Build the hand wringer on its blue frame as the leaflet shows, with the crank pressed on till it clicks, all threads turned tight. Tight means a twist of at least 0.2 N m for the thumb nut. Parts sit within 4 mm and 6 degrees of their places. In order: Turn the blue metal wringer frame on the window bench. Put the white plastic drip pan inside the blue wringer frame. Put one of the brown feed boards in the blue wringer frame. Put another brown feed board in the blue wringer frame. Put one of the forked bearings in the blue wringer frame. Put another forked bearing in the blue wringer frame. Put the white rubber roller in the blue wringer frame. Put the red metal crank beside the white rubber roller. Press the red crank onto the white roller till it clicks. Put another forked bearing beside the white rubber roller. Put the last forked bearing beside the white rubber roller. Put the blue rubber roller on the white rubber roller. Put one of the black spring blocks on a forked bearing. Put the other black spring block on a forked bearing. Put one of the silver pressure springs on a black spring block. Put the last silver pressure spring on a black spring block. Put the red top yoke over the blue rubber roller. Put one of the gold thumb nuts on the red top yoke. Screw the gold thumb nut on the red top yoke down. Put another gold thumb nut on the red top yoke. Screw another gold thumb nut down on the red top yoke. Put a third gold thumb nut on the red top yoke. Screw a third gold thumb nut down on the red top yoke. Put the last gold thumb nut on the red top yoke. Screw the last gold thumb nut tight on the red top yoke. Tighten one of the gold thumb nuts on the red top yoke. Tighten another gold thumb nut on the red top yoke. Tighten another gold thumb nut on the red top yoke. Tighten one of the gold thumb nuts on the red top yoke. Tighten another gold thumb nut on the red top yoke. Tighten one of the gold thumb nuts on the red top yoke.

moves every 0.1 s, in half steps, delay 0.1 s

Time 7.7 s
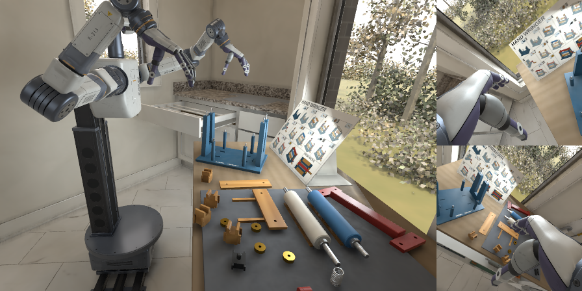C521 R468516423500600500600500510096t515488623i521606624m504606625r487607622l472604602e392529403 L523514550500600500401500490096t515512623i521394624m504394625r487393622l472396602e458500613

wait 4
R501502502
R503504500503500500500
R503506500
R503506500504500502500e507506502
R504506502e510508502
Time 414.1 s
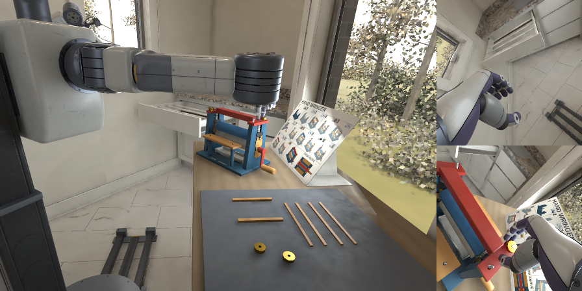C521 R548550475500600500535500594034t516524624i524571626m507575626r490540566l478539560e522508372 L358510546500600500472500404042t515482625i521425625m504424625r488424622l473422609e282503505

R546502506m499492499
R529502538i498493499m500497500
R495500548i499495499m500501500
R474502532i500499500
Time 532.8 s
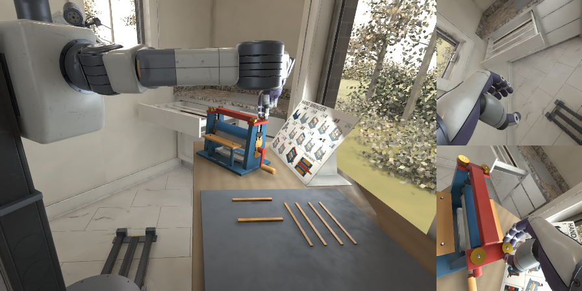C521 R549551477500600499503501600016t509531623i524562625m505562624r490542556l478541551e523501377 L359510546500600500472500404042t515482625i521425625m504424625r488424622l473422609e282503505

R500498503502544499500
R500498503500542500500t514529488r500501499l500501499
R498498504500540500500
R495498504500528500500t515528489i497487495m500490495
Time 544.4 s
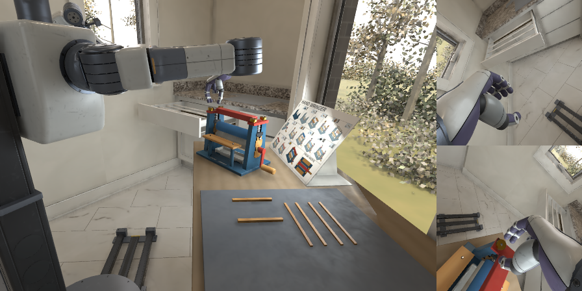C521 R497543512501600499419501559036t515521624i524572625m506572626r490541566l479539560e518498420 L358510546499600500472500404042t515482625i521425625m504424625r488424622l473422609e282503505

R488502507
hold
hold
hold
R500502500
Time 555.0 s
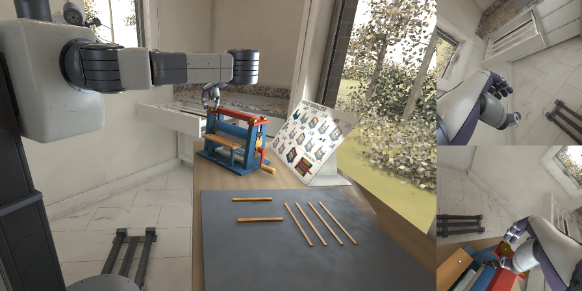C521 R495551513501600500417501556023t515527625i524565625m506565625r490541566l479539559e518504421 L358510546500600500472500404042t515482625i521425625m504424625r488424622l473422609e282503505

Rt501506498i499502500m500502499r500500499l500500499
Rt503517494i498497498m500497497r500500497l500500498
Rt504528489i498490496m499490495l501500497
Rt504527489r500500497l501501497
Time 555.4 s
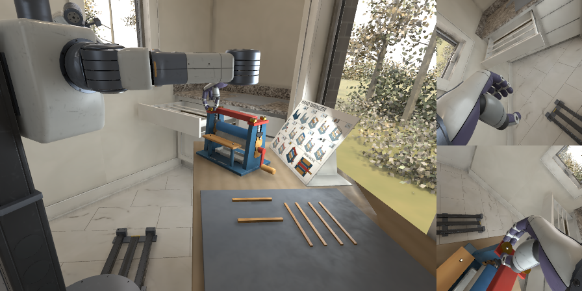C521 R496551512501600500417501556018t514530623i523564624m506564623r490541563l479539558e518504421 L359510546499600500472500404042t515482625i521425625m504424625r488424622l473422609e282503505

Rt504528489i499487496m500488496r500500497
Rl501501498
R494498502500502500500m500489496r500500497l500500498
R496498501500514500500t505529488l500500498e503488487
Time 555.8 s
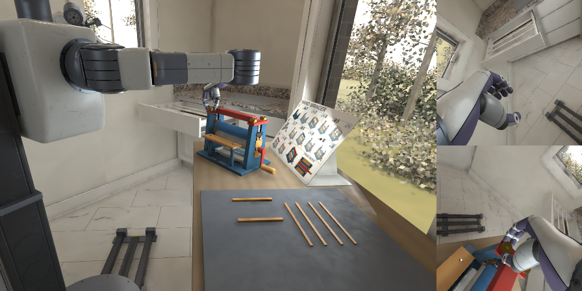C521 R496551512501600500418501557017t514530623i524563624m507562623r490541560l479540555e518504421 L359510546499600500472500404042t515482625i521425625m504424625r488424622l473422609e282503505

R494498499500528500500r500501497l500500498
R494498499501538502500
R496498501501542502500r500501498l500501498
R496498501500542500500
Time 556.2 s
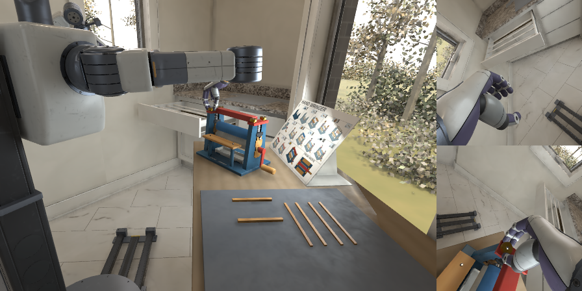C521 R496551512500600500431500573017t510531623i524562624m506563624r490541558l479540552e520502416 L359510546499600500472500404042t515482625i521425625m504424625r488424622l473422609e282504505

R495498504500542500500
R495498504500542500500t511529489m499488495r499501499l500501499
R498498504502544499500
R498498504502544499500t515529488e502472483
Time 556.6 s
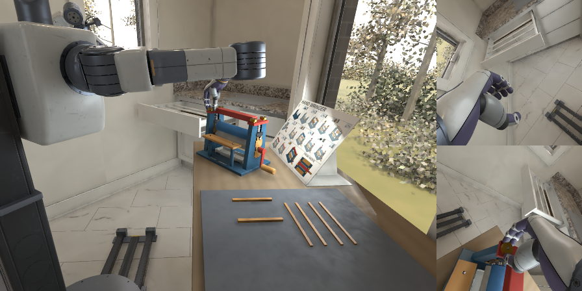C521 R495551512501600500453501588016t507531623i524561624m506564624r490542556l478542551e521499412 L359510546499600500472500404042t515482625i521425625m504424625r488424622l473422609e282504505

R497498503500544500500
R494498502501542502500
R495498504501540502500t517529488i497489496r500501499
R495498504502528499500
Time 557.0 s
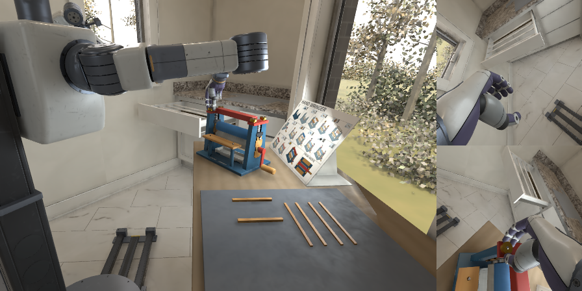C521 R495551512500600500478500597016t511531623i525561624m505563624r490543556l478542551e521495410 L359510546499600500472500404042t515482625i521425625m504424625r488424622l473422609e282503505

hold
hold
R499498506501502502500
hold
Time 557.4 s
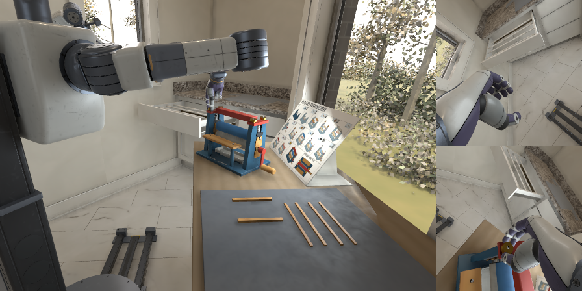C521 R495551512501600500483500599016t512531623i525561624m505564624r490543556l478542551e521494410 L359510546499600500472500404042t515482625i521425625m504424625r488424622l473422609e282503505

Rt513529487m500487494
R499498506500508500500
R499498506500518500500
R499498506500526500500
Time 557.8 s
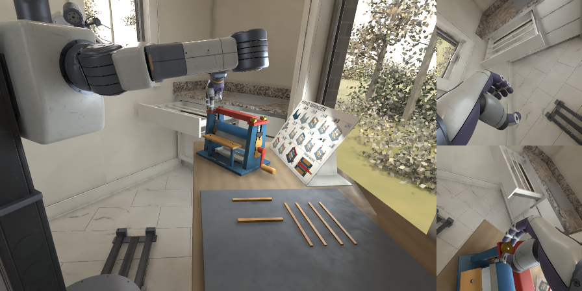C521 R495551512501600500487500599016t513531623i525561624m506563624r490543556l478542551e521494410 L359510546500600500472500404042t515482625i521425625m504424625r488424622l473422609e282503505

R499498506500530500500
R499498506500526500500t514530487i496489496
hold
hold
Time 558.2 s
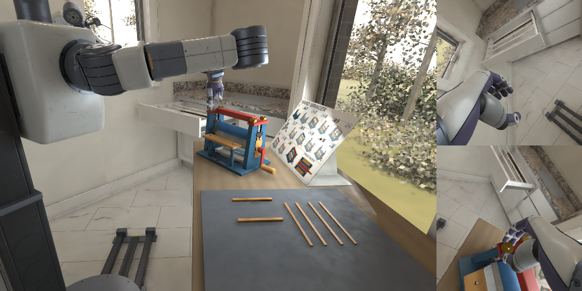C521 R495551512500600499501501600017t513531623i524562624m506564624r490543556l478542551e520492410 L358510546500600500472500404042t515482625i521425625m504424625r488424622l473422609e282503505

hold
Rt511523491i498491497m500490495
Rt503508498i500496499m500497499
Rt498499500i501500500m500502501
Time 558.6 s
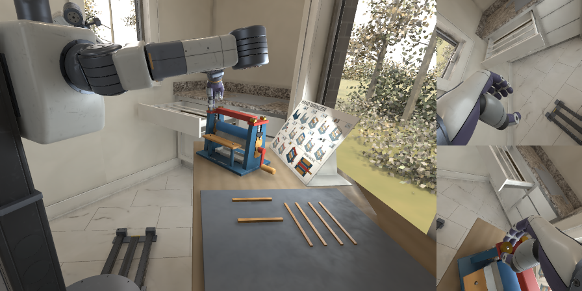C521 R496551512500600500502500600018t514530624i523563624m506563623r490543556l478542551e520492410 L359510546499600500472500404042t515482625i521425625m504424625r488424622l473422609e282503505

R497498503502502499500t499497500i500502500m500504501
Rt500496500i500505500m500506501
Rt502493500i500509501m500508501r500498504l500498504
Rt503493500i500506500m500505500r500499504l500499503
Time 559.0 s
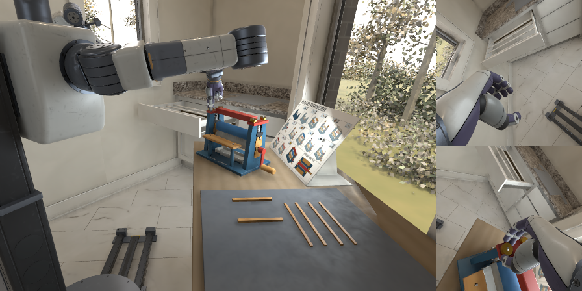C521 R495551513501600500503500600029t513524624i524568625m506569625r490542556l478541551e520492410 L358510546500600500472500404042t515482625i521425625m504424625r488424622l473422609e282503505

Rt502496500i500504500r500498507l501498506
Rt501499500i500501500m500501500r500500504l501500503
Rt500501501r500500504l500500503
Rr500500502l500500502
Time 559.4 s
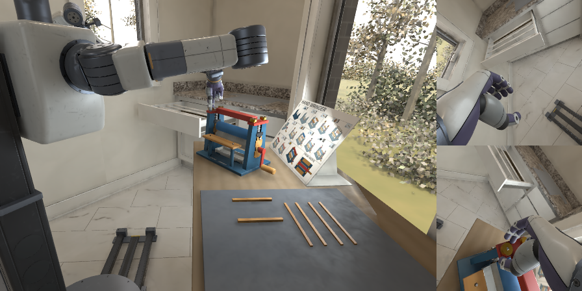C521 R495551513501600500503500600037t514520624i524572625m506572625r490541563l478540557e520492410 L358510546500600500472500404042t515482625i521425625m504424625r488424622l473422609e282503505

Rr500500502
hold
Rr500499501l501500501
Rr500499501
hold
Rr500500501l500499501
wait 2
R499490498
R499478498
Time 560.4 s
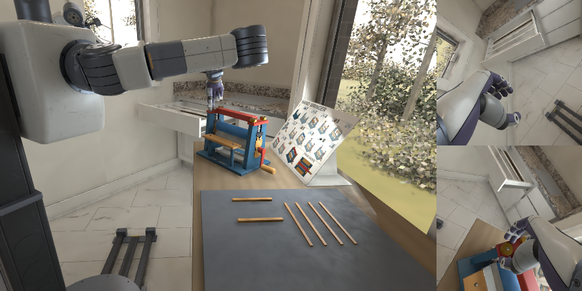C521 R495551513501600500503500600036t514521625i524572625m506572625r490540566l478539560e520492410 L358510546500600500472500404042t515482625i521425625m504424625r488424622l473422609e282503505

R500464500e497482497
R500458500e496478498
R500460500
R500468500
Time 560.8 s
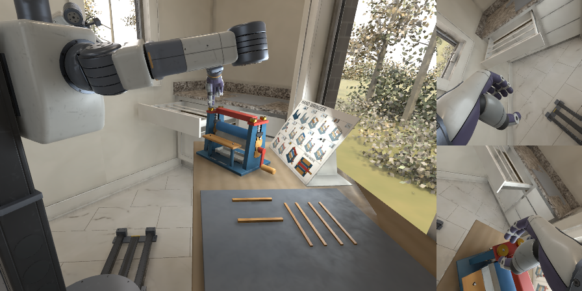C521 R495544513501600500503500600036t514521625i524572625m506572625r490540566l478539560e520489409 L358510546500600500472500404042t515482625i521425625m504424625r488424622l473422609e282503505

R500480500
hold
hold
hold
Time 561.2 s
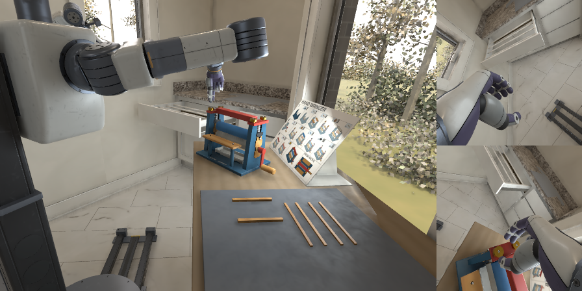C521 R495541512501600500503500600036t514521625i524572625m506572625r490540566l478539560e520488409 L358510546500600500472500404042t515482625i521425625m504424625r488424622l473422609e282503505

R520500489500496500500t501499499i500501500m500501500
R542500473500490500500
R573500456500482500500
R588500443498478501500
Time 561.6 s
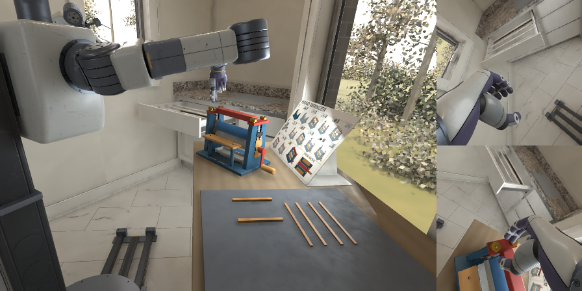C521 R502541508501600500497500600038t515520624i524573625m506573625r490540566l478539560e521491404 L358510546500600500472500404042t515482625i521425625m504424625r488424622l473422609e282503505

R599500437498476501500e512526433
R602500435500474500500e509524436
R600500436500474500500e506522444
R600500436500474500500e504522458
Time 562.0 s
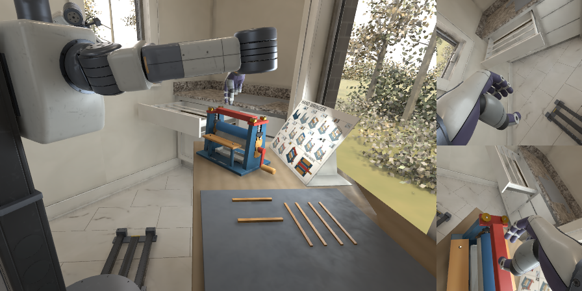C521 R520541496500600500481500598038t515520624i524573625m506573625r490540566l478539560e523496392 L358510546500600500472500404042t515482625i521425625m504424625r488424622l473422609e282503505

R602502435500474500500e502520465
R600500436500474500500e501514476
R597500438500474500500
R586500445500476500500
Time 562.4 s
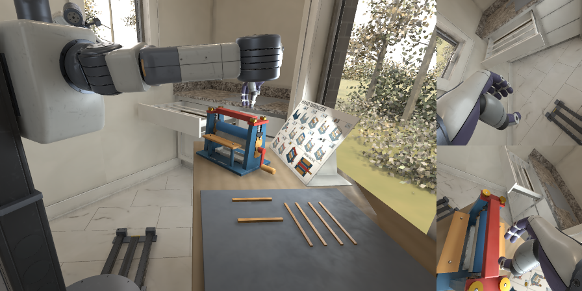C521 R539541484500600500465500594038t515520624i524573625m506573625r490540566l478539560e524499386 L359510546500600500472500404042t515482625i521425625m504424625r488424622l473422609e282503505

R570500456500482500500
R549500468499488498500
R526500484
hold
